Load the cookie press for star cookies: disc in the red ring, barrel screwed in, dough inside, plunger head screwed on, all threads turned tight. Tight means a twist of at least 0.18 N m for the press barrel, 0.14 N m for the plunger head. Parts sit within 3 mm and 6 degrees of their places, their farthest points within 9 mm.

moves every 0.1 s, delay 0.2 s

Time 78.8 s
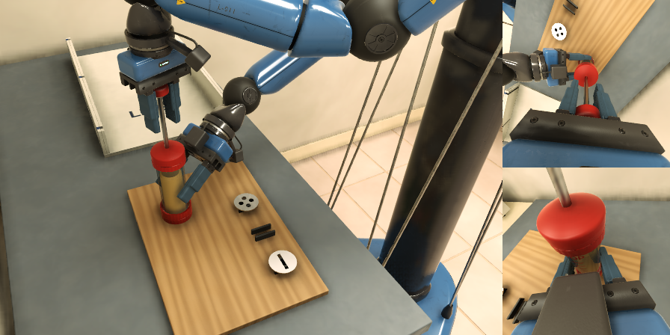C541 R464642399444550434423500564049e553582486 L465603401500600500417500444031e544558396

L501500500500554500500
L500500500500554500500
L500500500500554500500
L500500500500552500500
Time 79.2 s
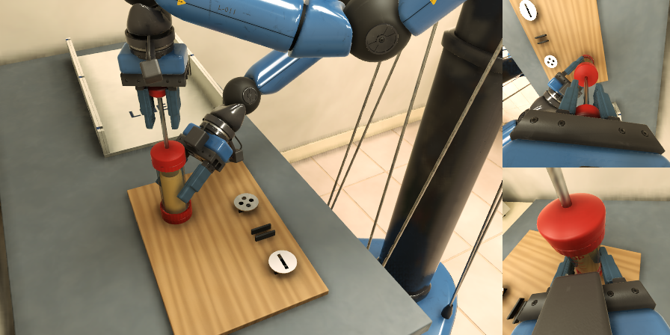C541 R464642399444550434423500564049e553582486 L465604401500600500402500522031e544559396

L500500500500541500500
L500500500500530500500
L501500500500523500500
L500500500500518500500
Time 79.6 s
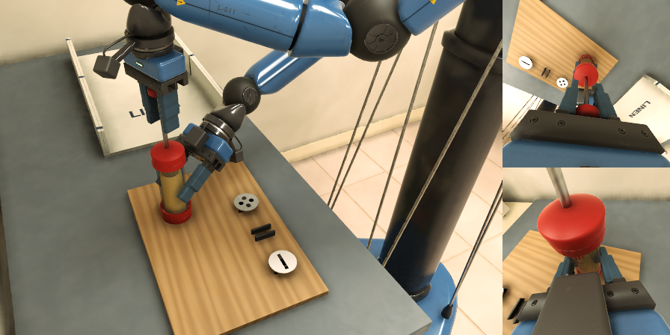C541 R464642399444550434424500565049e553582486 L465604401500600500434500575031e544558396

L500500500500515500500
L500500500500514500500
L500500500500512500500
L500500500500509500500
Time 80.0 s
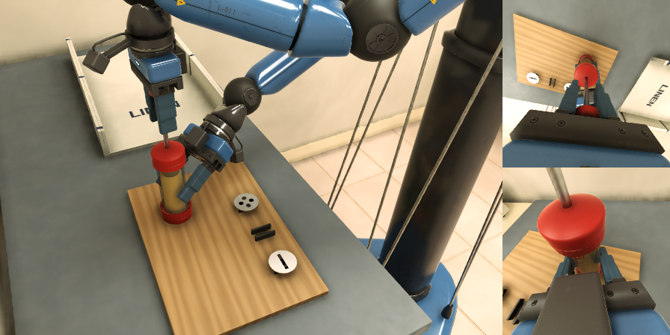C541 R464642399443549434424500565049e554582486 L465604401500600500452500588031e544558396

L500500500500505500500
hold
hold
hold
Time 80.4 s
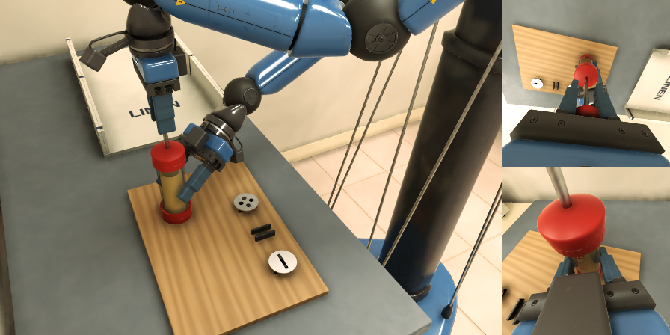C541 R464642399444549434424500565049e553582486 L465604401500600500459500591031e544558396

hold
R500500500500500500500
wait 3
R500500500500500500521 L500500500500501500531
hold
hold
